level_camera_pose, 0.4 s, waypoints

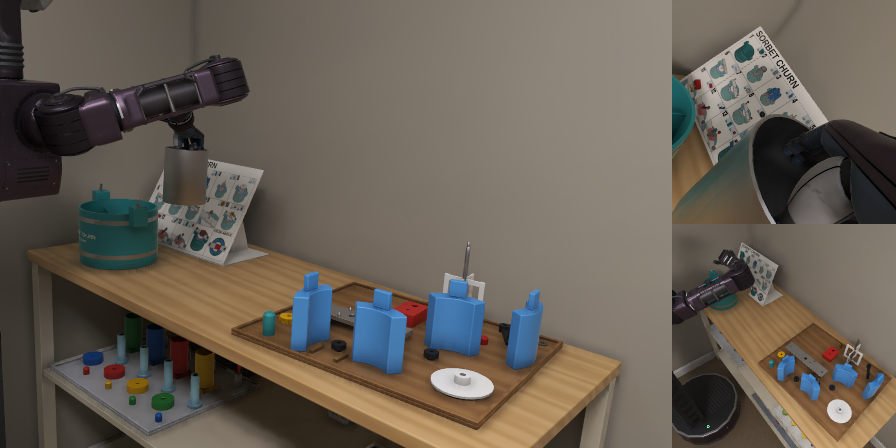R -375 242 1656, 1 100 8, 16 -8 98, 77, tips 13 -2 106, 20 88 105, 5 86 106, -8 34 55, -18 33 50. Base. Camera 547, 2 22 97, 100 -7 0
R406560664501600508516492598077t500500500i500500500m500500500r500500500l500500500 B500500500

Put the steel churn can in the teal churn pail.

R376550677498599510488490599081t503465482i501506498m498531487 B500500499
